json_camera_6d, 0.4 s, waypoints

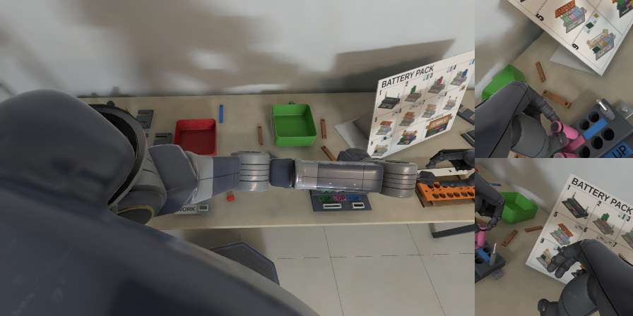R 573 44 587, -31 36 88, -37 -90 24, 40, tips 15 19 125, 24 74 126, 6 74 125, -10 40 66, -21 39 60. L 351 46 657, 1 49 87, -11 87 -49, 5, tips 15 -32 124, 16 -60 125, 7 -45 63, -10 -43 56, -22 -42 51. Base. Head 34 60. Camera 1526, 0 -49 -87
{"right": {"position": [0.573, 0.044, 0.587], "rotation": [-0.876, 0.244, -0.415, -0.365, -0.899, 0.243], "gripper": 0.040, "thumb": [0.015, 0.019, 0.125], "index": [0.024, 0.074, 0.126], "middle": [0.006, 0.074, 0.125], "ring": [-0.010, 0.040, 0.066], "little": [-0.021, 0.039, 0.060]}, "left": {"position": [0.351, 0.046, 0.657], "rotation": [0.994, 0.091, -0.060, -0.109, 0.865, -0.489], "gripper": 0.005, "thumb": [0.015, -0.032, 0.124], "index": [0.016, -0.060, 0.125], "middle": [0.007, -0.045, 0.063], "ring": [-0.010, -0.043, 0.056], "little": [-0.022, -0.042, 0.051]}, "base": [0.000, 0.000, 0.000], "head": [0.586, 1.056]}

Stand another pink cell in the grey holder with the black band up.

{"right": {"position": [0.573, 0.044, 0.587], "rotation": [-0.879, 0.242, -0.411, -0.363, -0.899, 0.247], "gripper": 0.040, "thumb": [0.015, 0.019, 0.125], "index": [0.024, 0.074, 0.126], "middle": [0.006, 0.074, 0.125], "ring": [-0.010, 0.040, 0.067], "little": [-0.021, 0.039, 0.060]}, "left": {"position": [0.351, 0.051, 0.666], "rotation": [0.993, 0.106, -0.060, -0.122, 0.864, -0.488], "gripper": 0.000, "thumb": [0.017, -0.045, 0.120], "index": [0.018, -0.048, 0.121], "middle": [0.007, -0.045, 0.063], "ring": [-0.010, -0.044, 0.055], "little": [-0.021, -0.041, 0.051]}, "base": [0.000, 0.000, 0.000], "head": [0.601, 1.048]}
